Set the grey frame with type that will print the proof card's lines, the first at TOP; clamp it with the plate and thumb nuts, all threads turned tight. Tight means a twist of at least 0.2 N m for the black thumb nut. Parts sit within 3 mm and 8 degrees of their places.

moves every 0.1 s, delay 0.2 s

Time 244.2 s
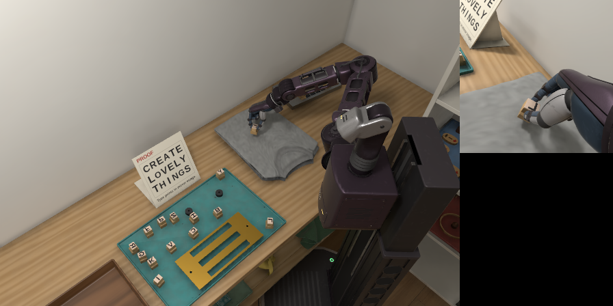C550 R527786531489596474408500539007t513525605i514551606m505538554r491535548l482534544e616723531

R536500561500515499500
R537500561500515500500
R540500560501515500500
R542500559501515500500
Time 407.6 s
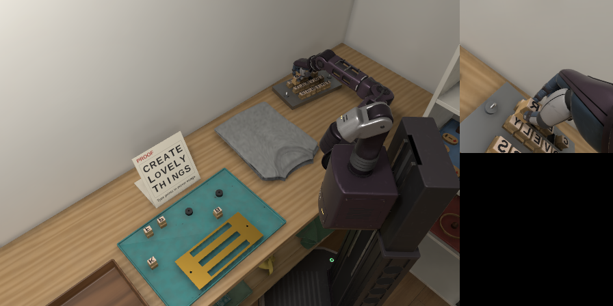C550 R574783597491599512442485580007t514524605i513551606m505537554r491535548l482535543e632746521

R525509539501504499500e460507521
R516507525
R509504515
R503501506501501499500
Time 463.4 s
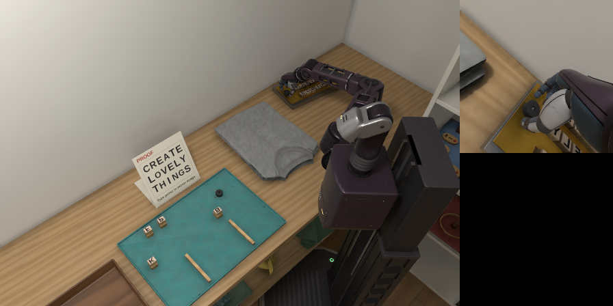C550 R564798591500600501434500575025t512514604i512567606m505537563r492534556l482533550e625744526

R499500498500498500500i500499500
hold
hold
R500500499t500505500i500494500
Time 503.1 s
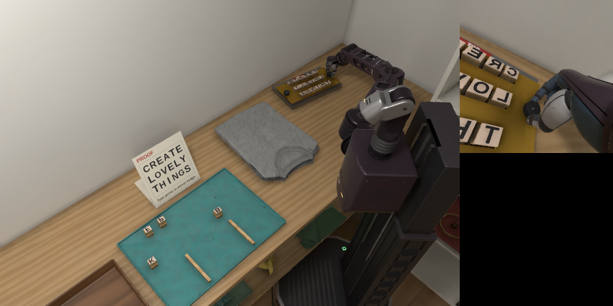C550 R615798623499600500479500598010t506522603i514552605m506537557r492534551l483533546e646740539

R502499499500522499500
R502499499500520500500
R502499499500514499500t518537481m500501498r499501498l500501499
R502499498500510499500
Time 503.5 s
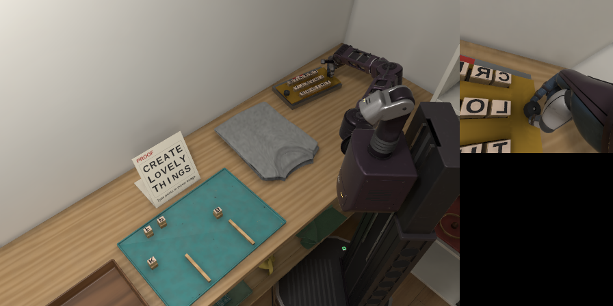C550 R615798623500600501503499600009t504523603i515552605m506537555r492534550l482533545e644736540

R502499498500508499500t520538480
R502499498499508500500
R502499498499508500500t522538480i507465478r500501499l500501500
R502499498499509499500
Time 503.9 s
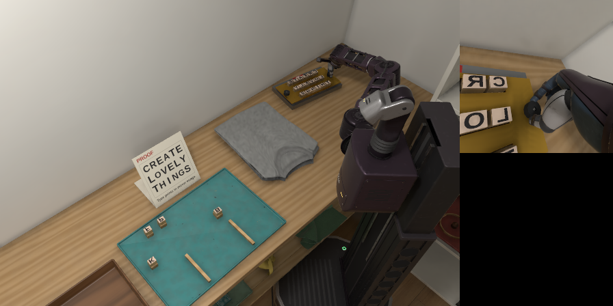C550 R615798623500600501520499598009t503523603i515552605m506538553r491535548l482534543e642736542

R500499498500498500500
hold
R500499498
hold
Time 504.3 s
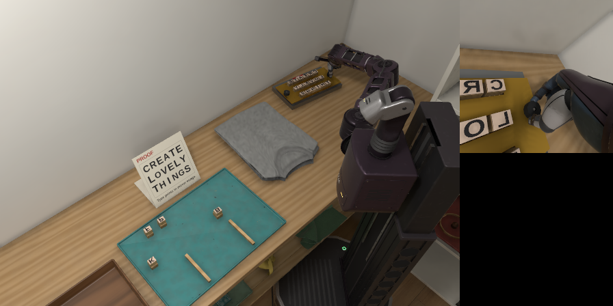C550 R615798623500600501527499596010t504522603i514552605m506538553r491536547l482534543e641736542

hold
Rt514525492i503477490
Rt503504500i500496499
Rt500498500i500502500
Rt500496500i499504500
Rt502493500i499507500m500500501r500499501l500500501
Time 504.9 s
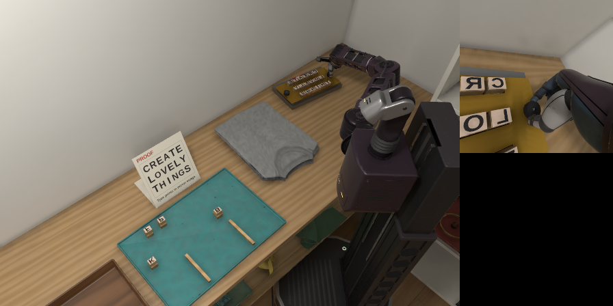C550 R616798623499600501523499597012t504521604i515553606m506538553r491536547l482534543e642736542

Rt506481500i499521499m500499505r500498503l500499503
Rt506482500i499527498m500498506r500499505
Rt505488500i499526497m500499506l501499505
Rt503496501i499507500m499500505r500500502
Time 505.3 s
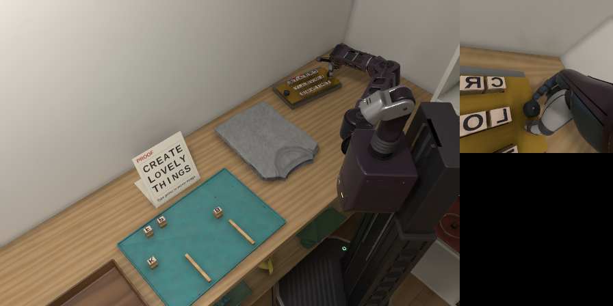C550 R616798623499600501524499597030t508509604i513567606m506537555r492534549l482534545e642736542

Rt502500501i500496501r500500502l501499503
R499497499l500500502
R499493499m500500501r500500502l500500501
R499488499i500498500r500500502
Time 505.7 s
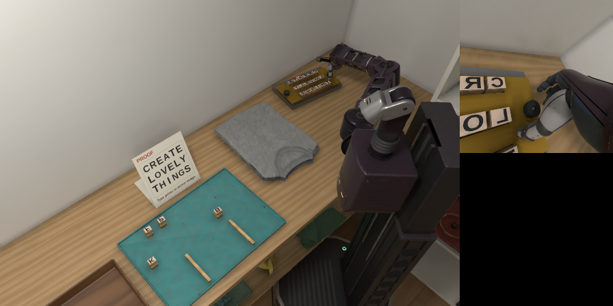C550 R616798623499600501524500597044t512502605i513579605m505537561r492534553l482533549e642736542

R499482499
R499477496
R498473490
R498469479
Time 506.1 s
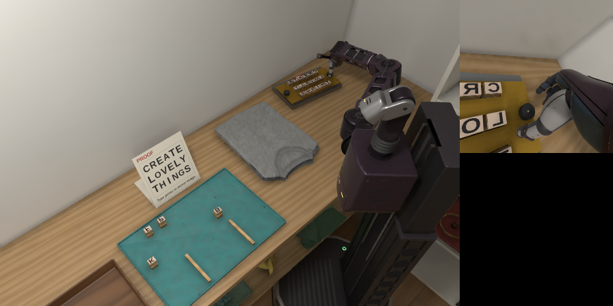C550 R616794623499600501524500597042t512502605i513577605m505536562r492534555l482533550e643734541

R496463464
R496458452
R495456447
R496460450e520468474
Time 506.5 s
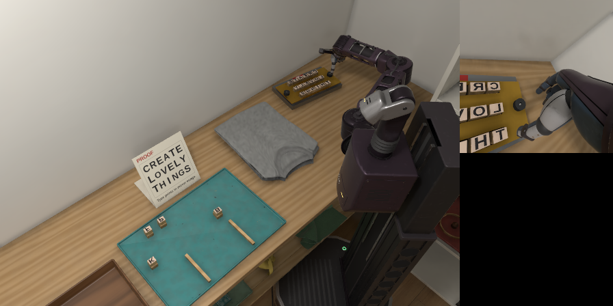C550 R615783616499600501524499597042t512502605i513576605m505536562r492534555l482533550e649728537

R496470463e512473481
R497481477
R497491489
hold
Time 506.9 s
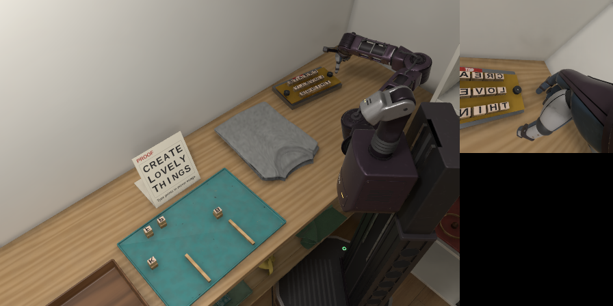C550 R614767598500600502524498597042t512502605i513576605m505536562r492534555l482533550e657717527

hold
hold
hold
R499500499
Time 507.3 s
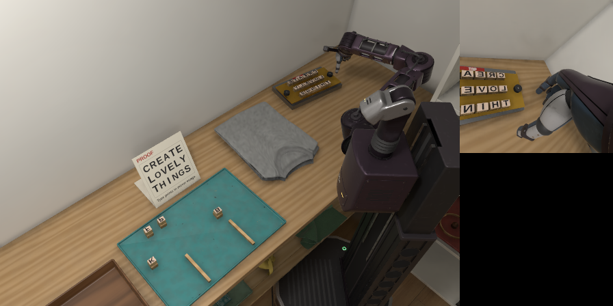C550 R613765596499600501524499597042t512502605i513576605m505536562r492534555l482533550e658715525

hold
hold
hold
hold
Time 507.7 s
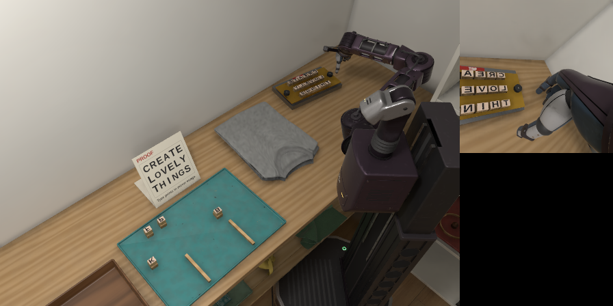C550 R613765596499600501524500597042t512502605i513576605m505536562r492534555l482533550e658715525

hold
hold
hold
hold
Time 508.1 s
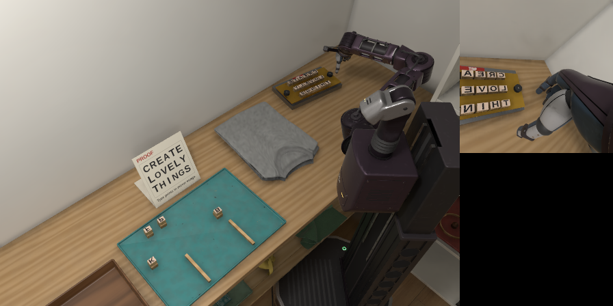C550 R613765596499600501524500597042t512502605i513576605m505536562r492534555l482533550e658715525

done
